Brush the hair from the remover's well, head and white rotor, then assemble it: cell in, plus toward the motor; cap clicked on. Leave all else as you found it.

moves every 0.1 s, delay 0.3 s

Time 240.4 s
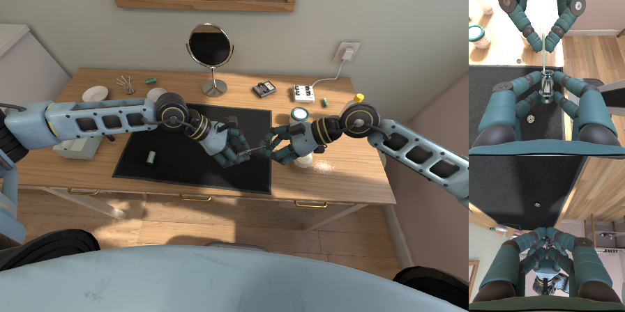C561 R522612316425565507496506400000t519493631i519506630m481508631r481492631e617575257 L505617316570571493491500400014t519516630i519485630m481483630r481516630e397563291 E506560

R500500500501500499500
hold
hold
hold
R499499498
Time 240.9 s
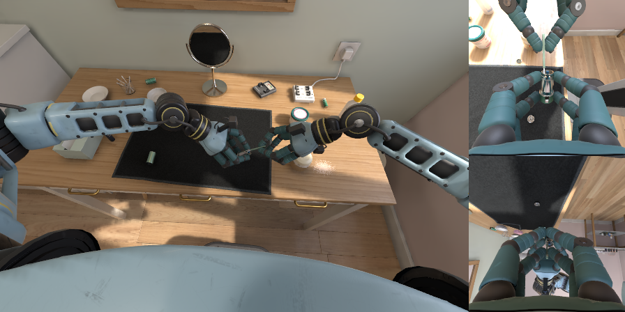C561 R522612316424565507496506400000t519493631i519506630m481508631r481492631e617575257 L505617316570571493491500400014t519516630i519485630m481483630r481516630e397563291 E506560

R498500498499500500500
hold
R499500498
hold
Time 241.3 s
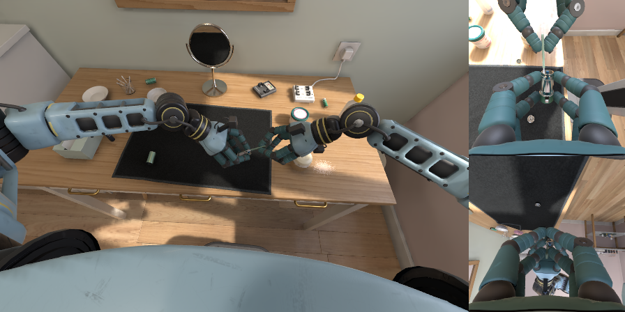C561 R522612316425565508496507400000t519493631i519506630m481508631r481492631e617575257 L505617316570571493491500400014t519516630i519485630m481483630r481516630e397563291 E506560

hold
R499500493483516502500
R498499488466533503500
R496498483453546505500
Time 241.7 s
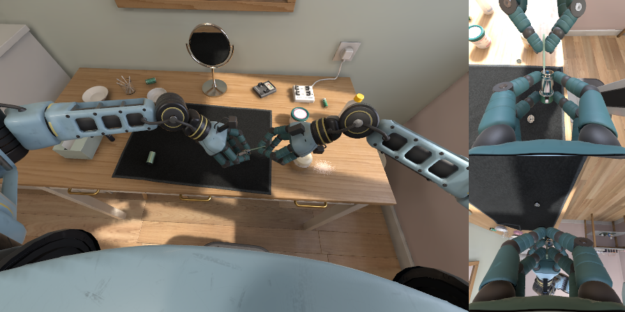C561 R522612316425566507496506400000t519493631i519506630m481508631r481492631e616575257 L505617316570571493491500400014t519516630i519486630m481483630r481516630e397563291 E506560

R495497481449551505500
R492494481447552505500
R490492483447552505500
R488489487448551505500
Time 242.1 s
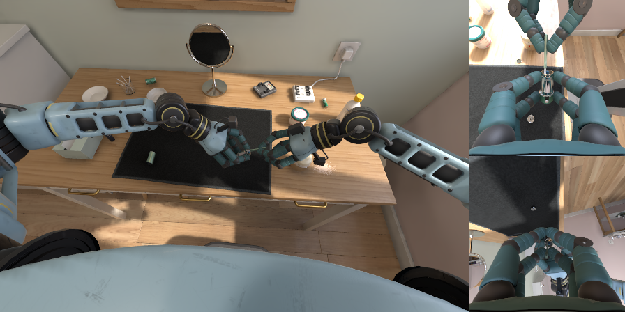C561 R521612312425566510461469413000t519493631i519506630m481508631r481492631e619573254 L505617316570571493491500400014t519516630i519486630m481483630r481516630e397563291 E506560

R488489492454545505500
R495495496481518502500
R503503501513488499500
R510509506537463497500
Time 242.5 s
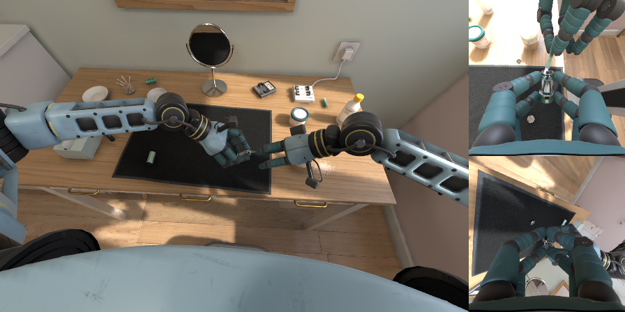C561 R518609307429569513430432479000t519493631i519506630m481508631r481492631e619572255 L505617316570571493491500400014t519516630i519485630m481483630r481516630e397563291 E506560

R512510510548452496500e502499496
R510508514552449495500
R507505517554448495500
R504502518554448495500
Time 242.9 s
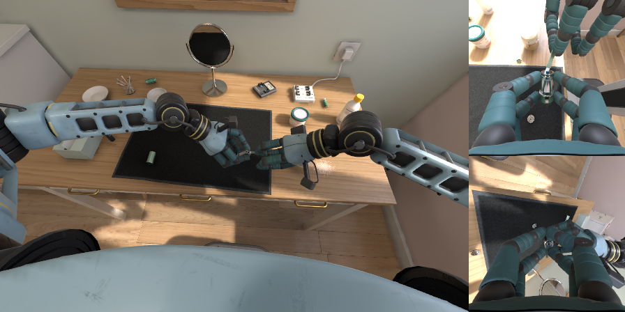C561 R518609307428568513431433472000t519493631i519506630m481508631r481492631e619573254 L505617316570571493491500400014t519516630i519485630m481483630r481516630e397563291 E506560

R502501516548453495500
R500501505520481498500
R499500494487514501500
R497499484462539503500
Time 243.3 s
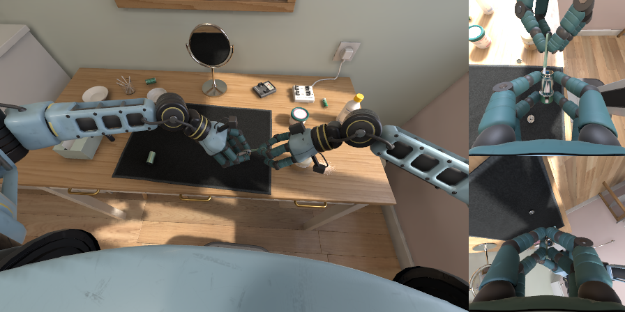C561 R521612313425565509466474409000t519493631i519506630m481508631r481492631e618574255 L505617316570571493491500400014t519516630i519485630m481483630r481516630e397563291 E506560

R495497480450549504500
R492494481447552505500
R490492483447552506500
R488489488448551506500
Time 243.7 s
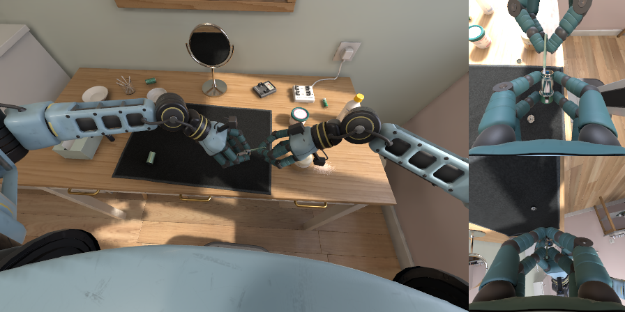C561 R521612313425566510467476409000t519493631i519506630m481508631r481492631e618574255 L505617316570571493491499400014t519516630i519485630m481483630r481516630e397563291 E506560

R489489491454545505500
R495495496482518502500
R503504500513487499500
R509509506537463496500
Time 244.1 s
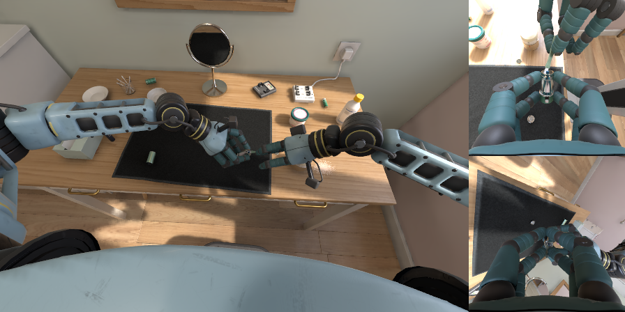C561 R518609307428569513430431480000t519493631i519506630m481508631r481492631e619572255 L505617316570571493491500400014t519516630i519485630m481483630r481516630e397563291 E506560

R511510511548452495500
R510507515552449495500
R507505517553448495500
R504503518554448495500e493505510
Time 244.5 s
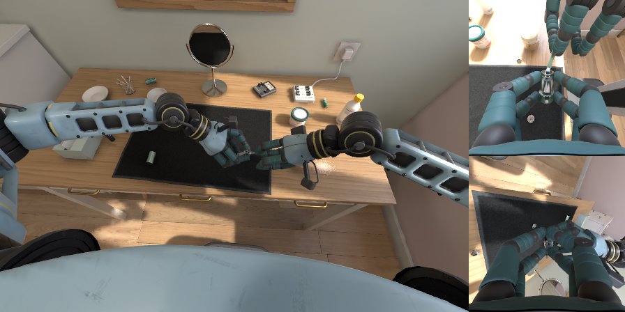C561 R519610308428568513433436463000t519493631i519506630m481508631r481492631e619573254 L505617316570571493491500400014t519516630i519485630m481483630r481516630e397563291 E506560

R502501516549453495500
R500500505520481498500
R499500493487514501500
R498499484461538503500
